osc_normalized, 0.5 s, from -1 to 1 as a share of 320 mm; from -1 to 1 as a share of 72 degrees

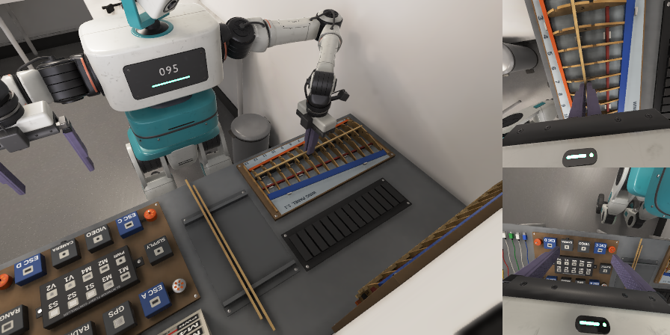R 269 -316 1051, 0 0 -100, 0 100 0, 128. L 320 368 847, 1 3 -100, 100 4 1, 5. Base. Camera 799 -117 1535, -56 30 -77, 47 88 1

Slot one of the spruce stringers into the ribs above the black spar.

[0.000, 0.000, 0.000, 0.000, 0.000, 0.000, -1.00, 0.001, -0.002, 0.035, -0.001, -0.001, 0.007, 1.00, 0.000, 0.000, 0.000]
